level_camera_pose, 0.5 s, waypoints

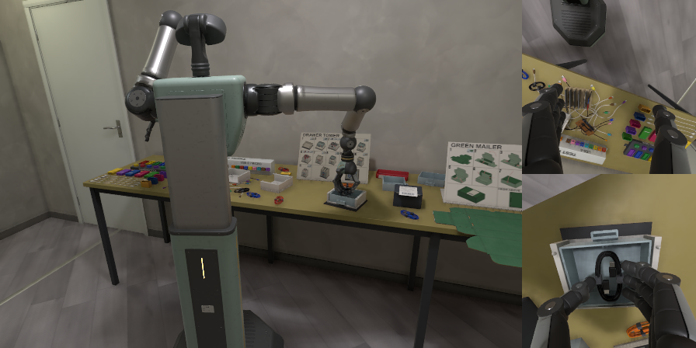R 393 590 1443, 1 100 0, -80 1 60, 40, tips 0 -29 145, 23 26 146, 0 29 146, -23 26 146. L -513 322 1557, -1 100 0, -100 -1 8, 126, tips 0 76 145, 23 -74 147, 0 -74 147, -23 -74 147. Base. Camera 659, -1 32 95, 100 4 0
R598647611501600500420501560040t500500500i500500500m500500500r500500500 L372580639499600500400499508126t500500500i500500500m500500500r500500500 B500500500

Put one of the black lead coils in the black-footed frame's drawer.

R599655611501600499420501559025t500516496i500493498m500489497r500493498
